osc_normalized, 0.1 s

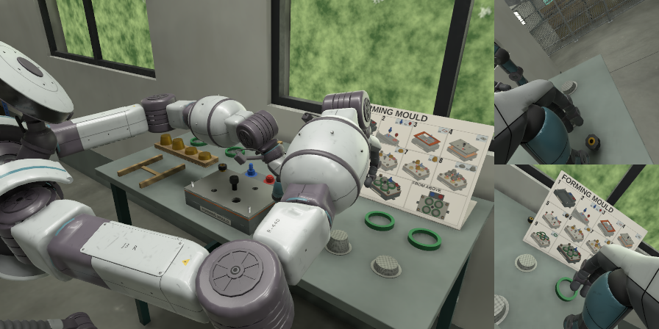R 778 -474 1036, 0 0 -100, 100 9 0, 42, tips 21 27 153, 34 89 155, 9 89 155. L 649 -385 941, -1 -1 -100, -41 91 -1, 42, tips 21 -27 153, 34 -90 155, 9 -89 155. Base. Camera 37 -964 1511, 56 70 -44, 78 -63 -3

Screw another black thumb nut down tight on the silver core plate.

[0.000, 0.000, 0.000, 0.000, 0.000, 0.000, 0.30, 0.000, 0.000, 0.000, 0.000, 0.000, 0.000, 0.000, 0.000, 0.000, 0.000, 0.000, 0.000, 0.000, 0.000, 0.000, 0.30, 0.000, 0.000, 0.000, 0.000, 0.000, 0.000, 0.000, 0.000, 0.000, 0.000, 0.000, 0.000]
